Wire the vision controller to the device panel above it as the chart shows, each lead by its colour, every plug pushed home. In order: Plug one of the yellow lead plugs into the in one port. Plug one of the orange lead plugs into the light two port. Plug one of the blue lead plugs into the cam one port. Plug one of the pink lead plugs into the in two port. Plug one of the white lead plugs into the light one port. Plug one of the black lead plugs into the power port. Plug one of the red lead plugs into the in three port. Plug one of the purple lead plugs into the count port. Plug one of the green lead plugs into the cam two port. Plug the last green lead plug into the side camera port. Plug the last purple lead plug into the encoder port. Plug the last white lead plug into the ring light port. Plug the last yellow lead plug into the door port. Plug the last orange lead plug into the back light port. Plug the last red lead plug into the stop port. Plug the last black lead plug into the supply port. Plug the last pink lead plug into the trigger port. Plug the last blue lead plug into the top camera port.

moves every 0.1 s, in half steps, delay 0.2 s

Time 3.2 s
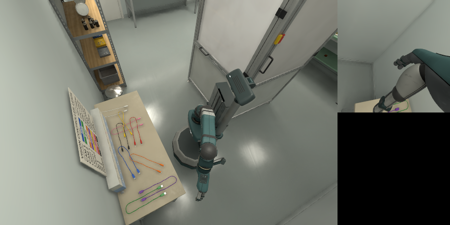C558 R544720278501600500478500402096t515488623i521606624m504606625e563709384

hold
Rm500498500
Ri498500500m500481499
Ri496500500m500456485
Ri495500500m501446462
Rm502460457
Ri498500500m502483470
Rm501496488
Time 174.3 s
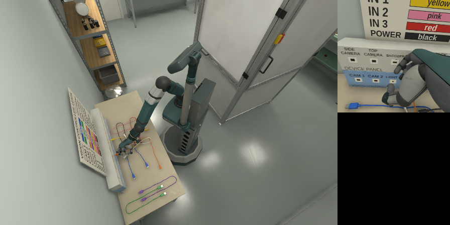C558 R425786333503578438401493487017t516524606i517569608m507543574e492681412

R526594436495494493500
R523586444495496493500
R519572456498496494500
R513550467499498496500
R508526482
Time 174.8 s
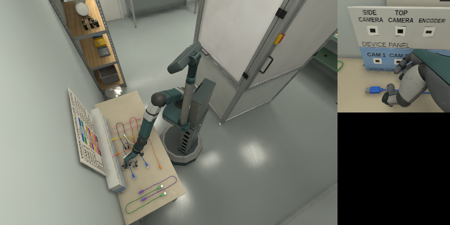C558 R432809317511576436402499483017t516524606i517569608m507543574e486699396

hold
R501500502
hold
R499502498500500500500
R503506486500498500500t500503499i500497499
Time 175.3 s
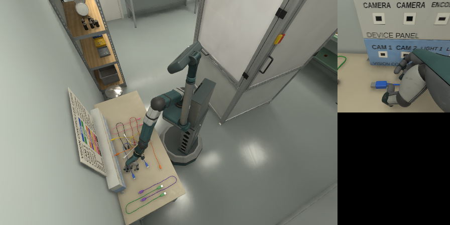C558 R433813314512576436402500482017t516524606i517569608m507543574e486702394

R506514476t501501500i500499500
R507522469500496500500t501503499i501497499m500500499
R506524472t500499500i500500501m499500500
R504524483500498500500t500502500i500498500
R501524493t500500501i500501501m500500501
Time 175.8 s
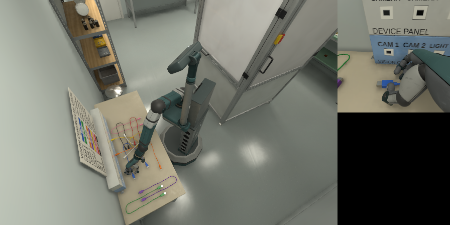C558 R435817308514576436402500480014t517527606i518567607m506543573e486707391

R500520500
R500516500i500501500
R500508500
hold
hold
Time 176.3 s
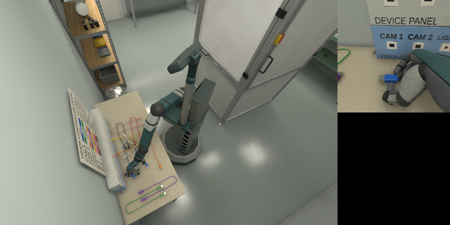C558 R435822308514576436402500479014t517527607i518568608m506543574e485711389

hold
Rt500505500i500495500
hold
Ri500495500
Ri501495500
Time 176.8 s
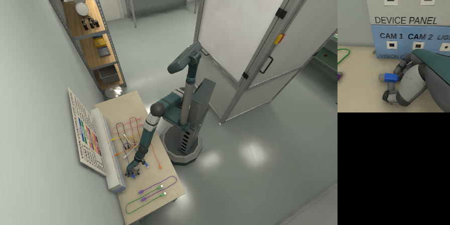C558 R435822308514576436402500479009t517530607i518564608m506543574e485711389

Ri500500499
Rt500498500i500499500
Rt501502498i501496498m500500499
Rt501505497i501492497m500500497
Rt501508496i501491496m500500497
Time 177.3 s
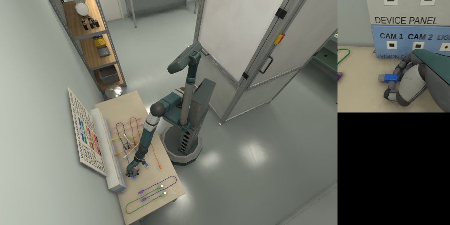C558 R435822308514576436402500479007t517531606i518562608m506543574e485711389

Ri502492497m500500497
Rt500508497m500500497
Ri501492497m500500497
Rm500500497
Rm500500497
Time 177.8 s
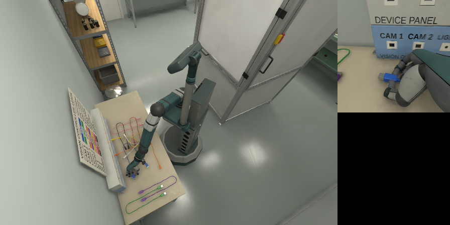C558 R435822308514576436402500479004t518532606i519559608m507543569e485711389

hold
R501496502t501511494i502488494m500500497
R500486500t501512494i502488493m500501498
R502476499t502513493i503486492m500501498
R503470497
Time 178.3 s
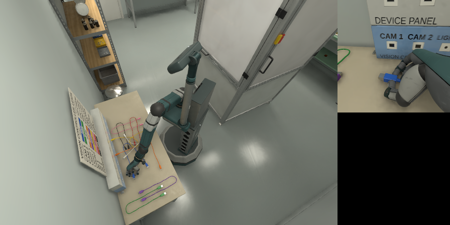C558 R435820308514576436402500479004t518533607i518559608m507544564e485710389

R508466493500498500500
R514460486500496500500
R522458478500494500500
R527456470500494500500
R533458463500492500500
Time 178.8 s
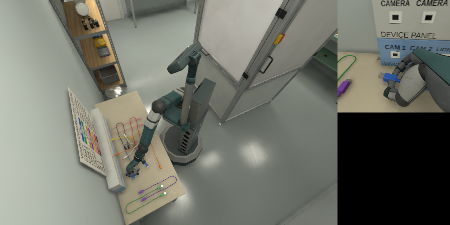C558 R438811305515576436403500477004t519532607i518559608m507544563e488704391

R539460457500490500500
R542460453500490500500
R543462453500490500500
R543462451500490500500
R545462450500490500500
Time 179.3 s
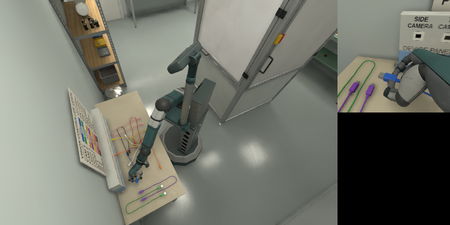C558 R448800294520576438405500469004t519532607i518559608m507544563e495699390

R543462451500490500500
R543462453500490500500t500514493i503487493m500501499
R542460455497492499500
R539458458497492499500
R534456467495496498500
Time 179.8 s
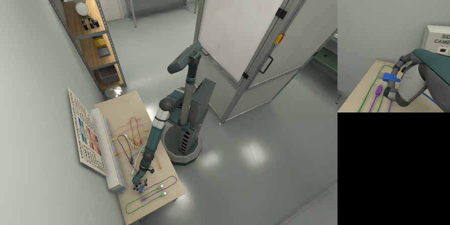C558 R459790281526575440408500461004t518532607i526558608m507545563e501697388

R527450476490500497500
R519444488485504495500
R511440500482508492500t504514492
R503436512479510491500
R496432521475512491500
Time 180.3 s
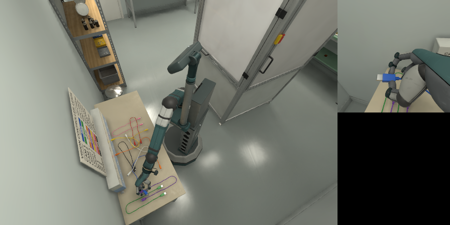C558 R465776275528568432408500462003t516533607i528557608m507545562e505692391

R491426527471514488500t505514491i493488492
R490424530471514486500
R488424530471514486500
R487422531471512488500t504513492i500487492
R487420531471512488500
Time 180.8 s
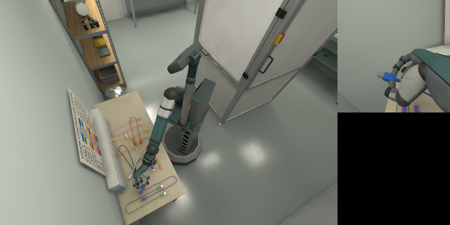C558 R463755282524545414403502474004t518533607i520559609m507545562e508682400

R487416533470510488500
R487414533470510488500i496486491
R487412531471510488500
R485410532471508488500
R485410534474508489500
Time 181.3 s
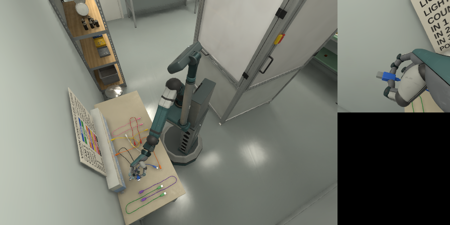C558 R459732290518518403402508483004t519533607i522559609m507545562e511674411

R487408533474506489500
R487408533475506491500
R485410532477506492500
R485410532479504491500
R485408534480504493500
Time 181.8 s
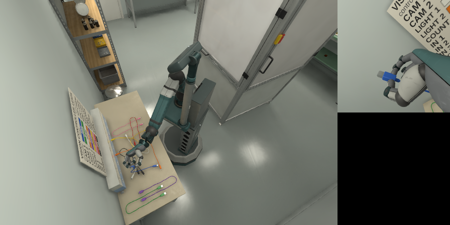C558 R455706299513493401402514486004t519533607i522559609m507545562e515667422

R485406534483504494500
R483406533484504493500
R485406532485504495500
R485408534488504496500
R485408534488504498500
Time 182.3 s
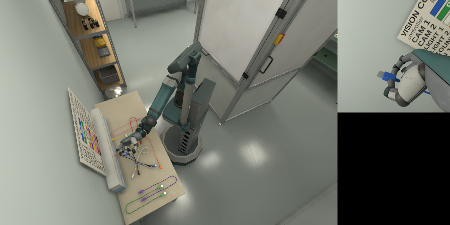C558 R451681308508477403402518488004t519533607i522559609m507545562e520664432

R482412535490506497500t504513493
R481420538491506499500
R479432545492508501500
R478446552490508502500
R474460558489510504500
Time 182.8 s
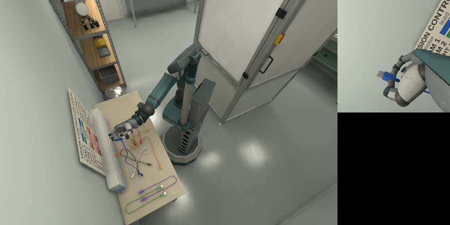C558 R446658318503468405402518491004t520533607i522559609m507545562e524662440

R469474564490512506500
R467488569490514506500
R467496574490514506500
R465500574490516508500
R463500575488516509500
